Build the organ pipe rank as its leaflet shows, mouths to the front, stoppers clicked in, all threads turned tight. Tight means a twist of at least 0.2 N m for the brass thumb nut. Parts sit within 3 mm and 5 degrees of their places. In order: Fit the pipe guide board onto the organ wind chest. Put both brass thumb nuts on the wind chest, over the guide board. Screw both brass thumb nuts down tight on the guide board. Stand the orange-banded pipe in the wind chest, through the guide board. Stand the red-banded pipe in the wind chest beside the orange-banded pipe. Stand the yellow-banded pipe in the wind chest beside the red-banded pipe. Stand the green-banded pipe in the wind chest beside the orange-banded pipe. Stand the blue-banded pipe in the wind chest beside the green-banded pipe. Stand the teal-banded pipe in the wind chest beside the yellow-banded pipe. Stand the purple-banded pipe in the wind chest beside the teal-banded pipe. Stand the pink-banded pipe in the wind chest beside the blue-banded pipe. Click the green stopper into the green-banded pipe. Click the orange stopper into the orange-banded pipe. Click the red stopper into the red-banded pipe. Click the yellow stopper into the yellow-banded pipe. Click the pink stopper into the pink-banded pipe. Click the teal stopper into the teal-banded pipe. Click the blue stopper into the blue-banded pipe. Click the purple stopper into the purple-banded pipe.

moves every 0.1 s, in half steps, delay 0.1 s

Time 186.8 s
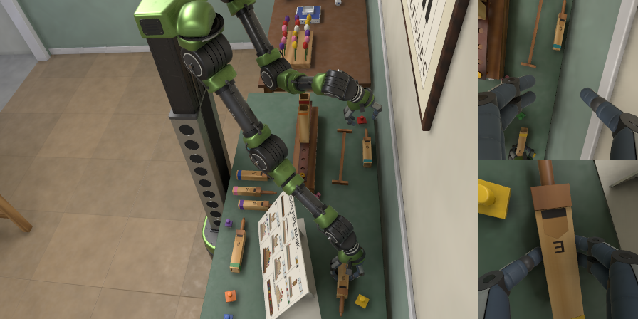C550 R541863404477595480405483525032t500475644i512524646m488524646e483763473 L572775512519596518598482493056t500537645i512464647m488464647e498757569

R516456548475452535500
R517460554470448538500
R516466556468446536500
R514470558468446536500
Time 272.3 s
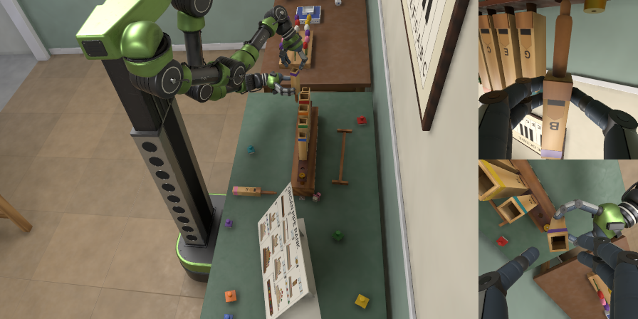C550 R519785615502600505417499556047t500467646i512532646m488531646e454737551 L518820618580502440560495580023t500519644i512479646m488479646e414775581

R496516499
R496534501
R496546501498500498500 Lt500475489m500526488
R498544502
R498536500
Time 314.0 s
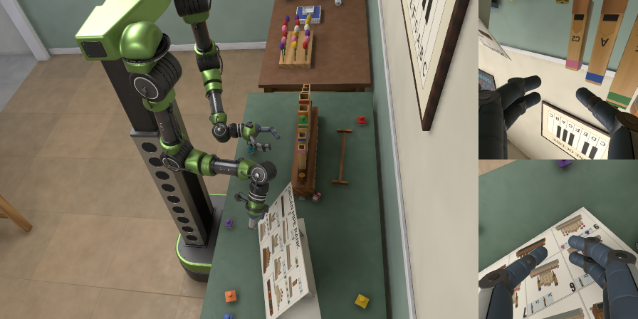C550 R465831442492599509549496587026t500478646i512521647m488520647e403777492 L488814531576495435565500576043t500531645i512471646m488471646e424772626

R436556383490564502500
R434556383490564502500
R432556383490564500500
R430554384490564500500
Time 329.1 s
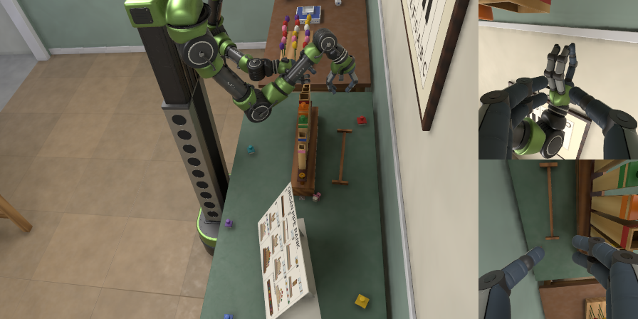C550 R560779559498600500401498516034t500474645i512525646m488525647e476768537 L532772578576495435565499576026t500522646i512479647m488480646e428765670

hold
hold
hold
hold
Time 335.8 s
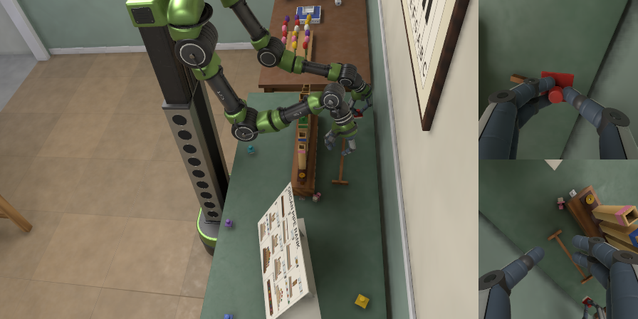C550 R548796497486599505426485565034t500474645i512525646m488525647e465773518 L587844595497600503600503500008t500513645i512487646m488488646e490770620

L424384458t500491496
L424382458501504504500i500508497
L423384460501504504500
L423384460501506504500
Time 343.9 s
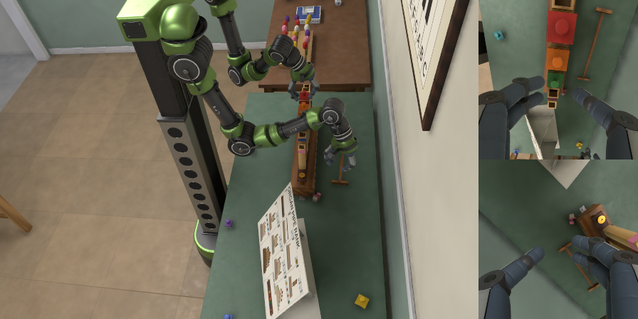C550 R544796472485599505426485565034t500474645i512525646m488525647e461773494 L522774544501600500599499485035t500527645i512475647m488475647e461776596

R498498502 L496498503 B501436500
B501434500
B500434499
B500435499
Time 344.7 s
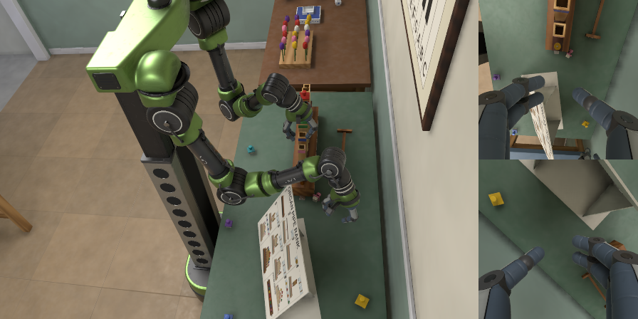C550 R536796421486599506426485565034t500474645i512525646m488525647e453773443 L514774493501600501599499485035t500527645i512475647m488475647e454776545

B500464499
B500473500
B500483500
B500493500
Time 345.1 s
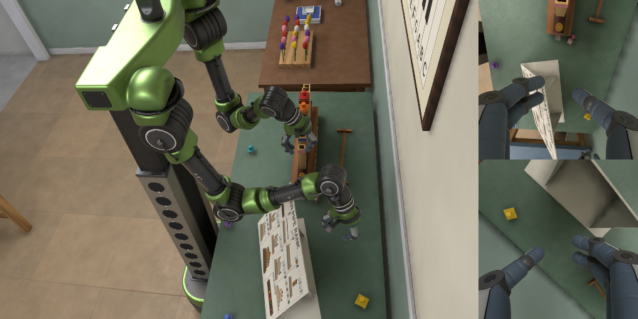C550 R534796410486599506426485565034t500474645i512525646m488525647e451773433 L512774482501600501599499485035t500527645i512475647m488475647e452776535

hold
hold
hold
hold
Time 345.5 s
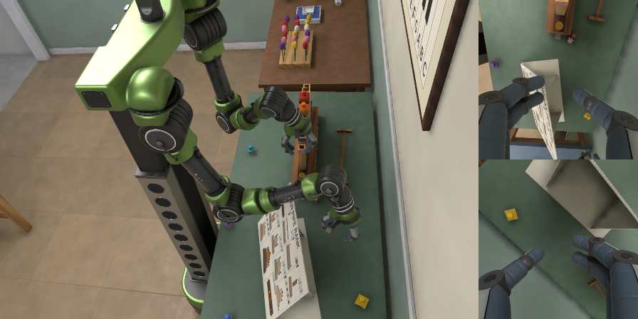C550 R535796410486599505426486566034t500474645i512525646m488525647e451773431 L512774482501600500599499485035t500527645i512475647m488475647e452776533

hold
hold
hold
hold
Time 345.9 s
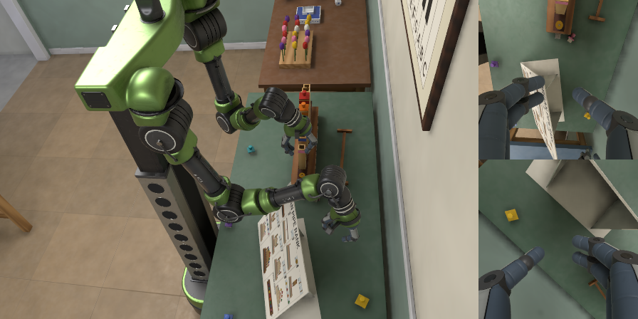C550 R534796409486599506426485566034t500474645i512525646m488525647e451773431 L512774481501600501599499485035t500527645i512475647m488475647e452776533

hold
R505518493500498498500t500501500m500499500
R511540482499498496500t500509498i500494499m500493499
R519566468497496494500t500503500i500497500m500497500
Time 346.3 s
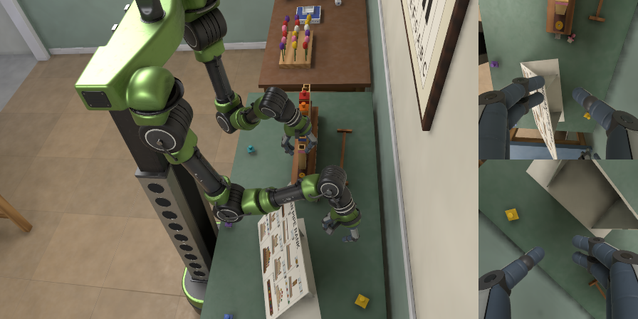C550 R535798409486599505426486565033t500475645i512525646m488524647e451773431 L512774482501600500599499485035t500527645i512475647m488475647e452776533

R528584459497496492500t500508498i500494499m500494499
R532602450497494492500t500517494i500486496m500486496
R537614445496494490500t500503500i500498500m500497500
R539622441496494490500t500494502i500503501m500504501
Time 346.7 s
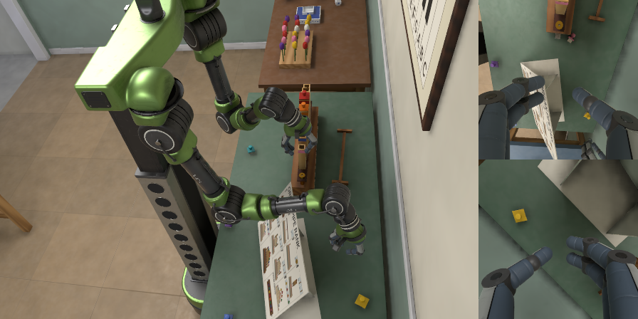C550 R540812401489599504423489563009t500488642i512515644m488514645e450773430 L512774481501600500599499485035t500527645i512475647m488475647e452776533

R541624440496494488500
R541626440496494488500t500493502
R541624440496494488500
R537616445496494488500
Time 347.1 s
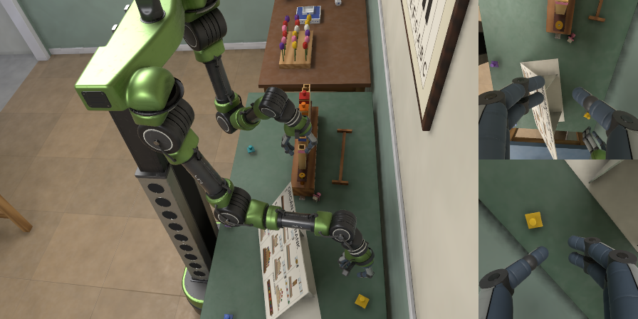C550 R548836390494600502420494560025t500478645i512521646m488520646e455771426 L512774481501600500599499485035t500527645i512475647m488475647e452776533

R534602450496494490500
R528582461496496490500
R519560470497496492500
R511534482
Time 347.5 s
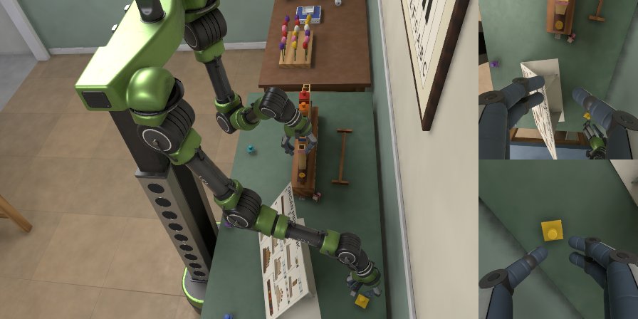C550 R553851383498600501419498558026t500478645i512521646m488521646e462768422 L512774481501600500599499485035t500527645i512475647m488475647e452776533

hold
R500502500
hold
hold
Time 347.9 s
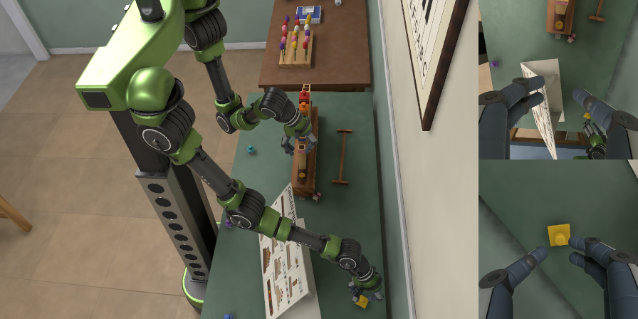C550 R554854381500600500418500558026t500478645i512521646m488521646e465766420 L512774481501600500599499485035t500527645i512475647m488475647e452776533

R498516502 L498506523502494500500
R498534502500498500500 L498514547506486501500
R498544502 L495526578511478502500
R498540502 L494532598514472502500
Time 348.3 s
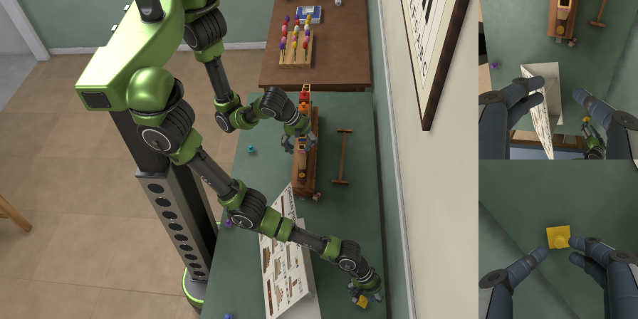C550 R554859381500600500418500557026t500478645i512521646m488521646e467765419 L512776487500600503600500491035t500527645i512475647m488475647e449777536

R498534502500498498500 L494538619519468503500
R498526502500498498500t500504500i500497500m500497500 L494540631523464502500
R498520502t500505500i500491500m500496500 L491540639525460502500
R498512502t500505500i500494501m500496500 L487540642529458501500
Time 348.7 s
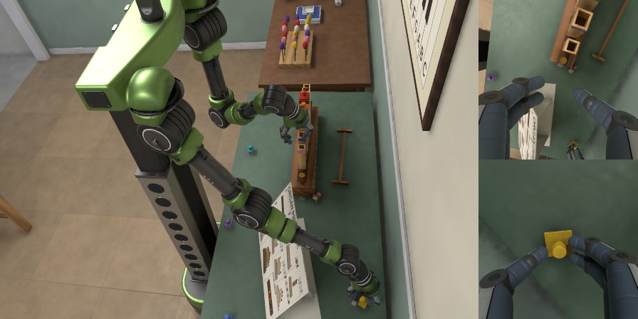C550 R554864381500600500417500556023t500480645i512520646m488520646e470763418 L511782505497599513600501509035t500527645i512475647m488475647e444777543

R498506502t500505500m500496500 L479536641531456503500
Rt500505500i500497500m500496500 L471534641531456503500
Rm500496500 L463528642529454503500
Rt500502499i500497499m500499500 L461522642527452506500
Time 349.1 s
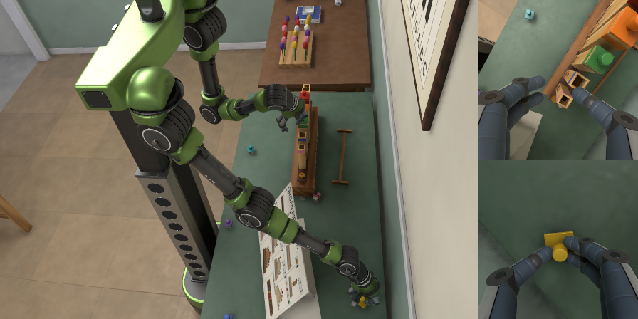C550 R554865382500600500417500556012t500485646i512514647m488515646e472762417 L508788529491596527594500534035t500527645i512475647m488475647e434777550

Rt500505498i500495498m500498499 L465514640519450507500
Rt500506497i500493498m500497499 L472508636510446509500
R498492500m500497498 L481506627499448506500
R498486500t500506498i500492498m500496499 L489506617492450503500
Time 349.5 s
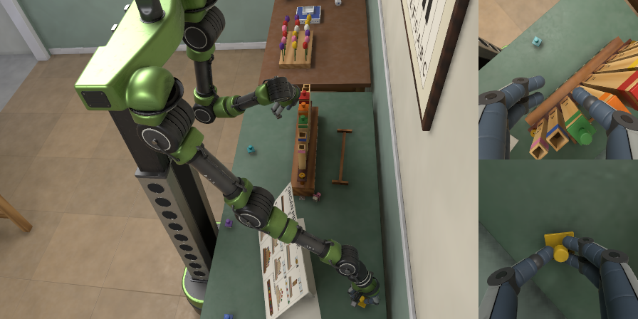C550 R554865382500600500417500556009t500487645i512514647m488513646e472762417 L501791555476593529578500563035t500527645i512475647m488475647e426776549

R498474500 L498508608488452498500
R499464508 L503510605483454495500
R499448545500496500500i500493497 L505510605480456491500
R502436587500492500500 L506512608478456489500
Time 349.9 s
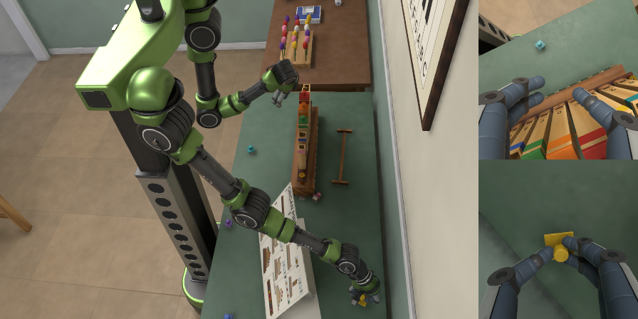C550 R555860383500600500417500556009t500487645i512513647m488512646e467765420 L501793573471595513558507581035t500527645i512475647m488475647e430776543

R502426619500490500500 L504512609480456489500
R504424631500488500500t500507497i500493497 L503514605482458491500
R504424633500490502500t500508497i500492497m500496498 L501512591487464492500
R504424633500490502500t500509497i500491497m500495498 L500510575488470492500
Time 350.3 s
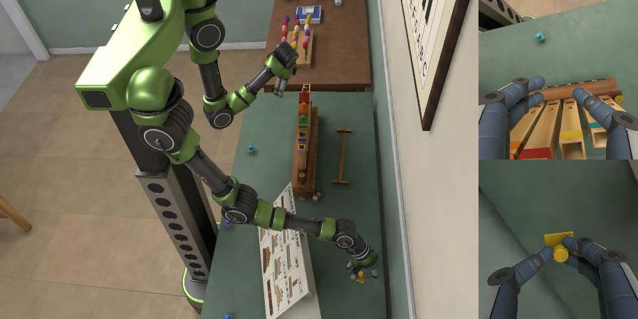C550 R555848404500600499414501551008t500487645i512513647m488512646e457771429 L502795589475597495537514592035t500527645i512475647m488475647e439777543

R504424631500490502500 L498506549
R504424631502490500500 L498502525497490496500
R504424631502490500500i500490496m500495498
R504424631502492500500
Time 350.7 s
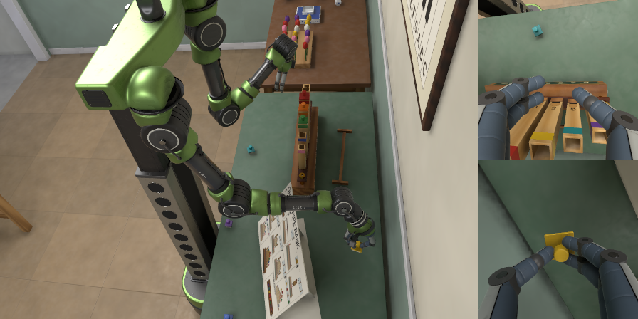C550 R556837423500600499411501546008t500488645i512513647m488512646e455772434 L503796596478597489529517594035t500527645i512475647m488475647e443777545

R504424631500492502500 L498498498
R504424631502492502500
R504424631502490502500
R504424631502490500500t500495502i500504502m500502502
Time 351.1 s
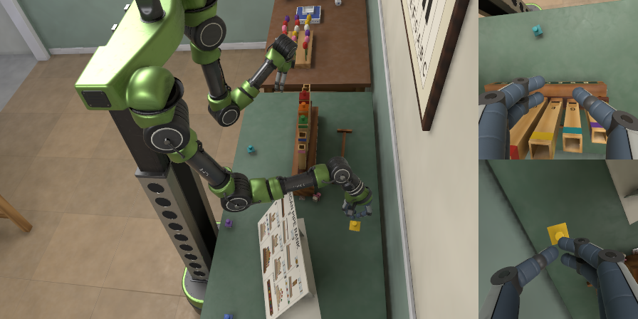C550 R557822448500600499409500541000t500494642i512505644m488508644e456771441 L503796596479597490529516594035t500527645i512475647m488475647e443777545

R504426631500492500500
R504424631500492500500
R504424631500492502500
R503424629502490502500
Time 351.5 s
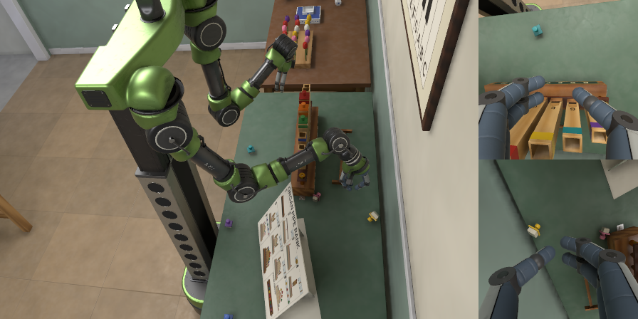C550 R558811468500600499407501537007t500487645i512511647m488511646e460769447 L502796596479597490529516594035t500527645i512475647m488475647e443777545

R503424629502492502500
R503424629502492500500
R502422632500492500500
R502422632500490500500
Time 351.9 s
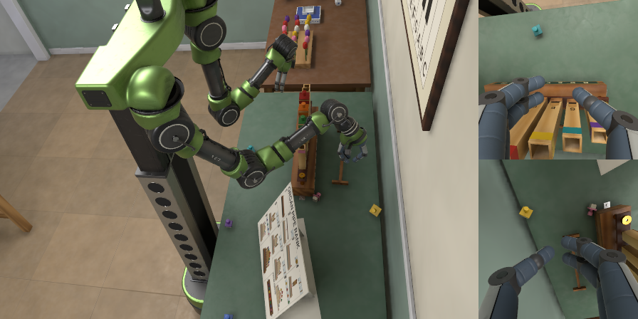C550 R559797493500600500405500532008t500487645i512512647m488512647e468762459 L503796596479597490529516594035t500527645i512475647m488475647e443777545

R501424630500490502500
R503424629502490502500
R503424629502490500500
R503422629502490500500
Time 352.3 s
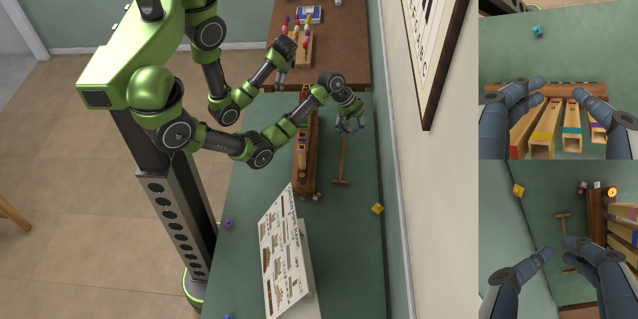C550 R560786513499600500404499527008t500487645i512512647m488512647e474755469 L503796596479597490529516594035t500527645i512475647m488475647e443777545

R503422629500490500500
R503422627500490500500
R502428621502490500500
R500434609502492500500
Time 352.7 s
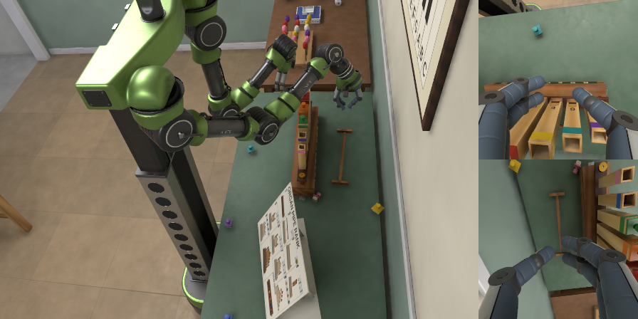C550 R561774535499600499402499521008t500487645i512512647m488512647e480742483 L503796596479597490529516594035t500527645i512475647m488475647e443777545

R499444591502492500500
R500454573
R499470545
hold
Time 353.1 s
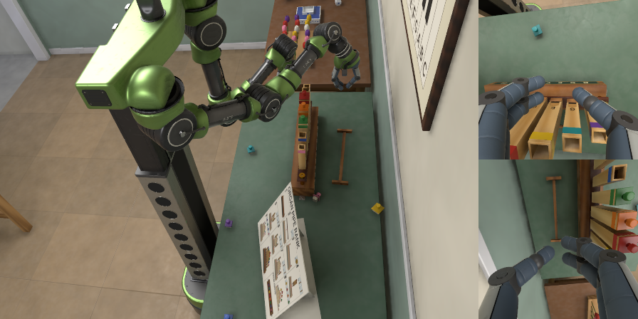C550 R562765550499600499402499517008t500487645i512512647m488512647e484727494 L503796596479597490529516594035t500527645i512475647m488475647e443777545

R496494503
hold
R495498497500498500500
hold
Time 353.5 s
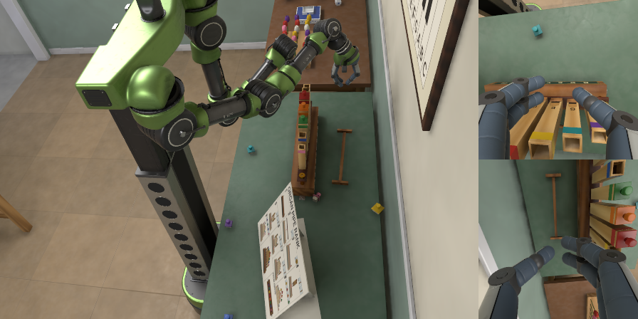C550 R562764552499600500401499517008t500487645i512512647m488512647e484724495 L503796596479597490529516594035t500527645i512475647m488475647e443777545

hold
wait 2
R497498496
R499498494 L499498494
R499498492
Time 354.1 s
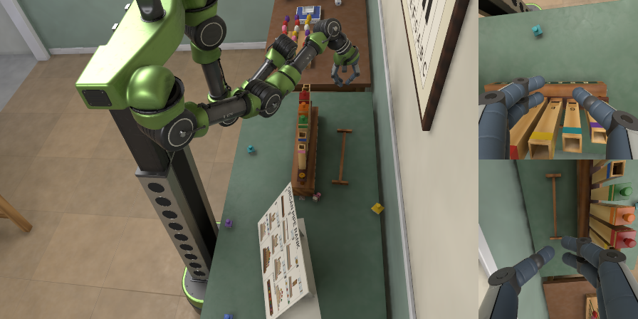C550 R562764552499600500401499516008t500487645i512512647m488512647e484723495 L503796596479597490529516594035t500527645i512475647m488475647e443777545

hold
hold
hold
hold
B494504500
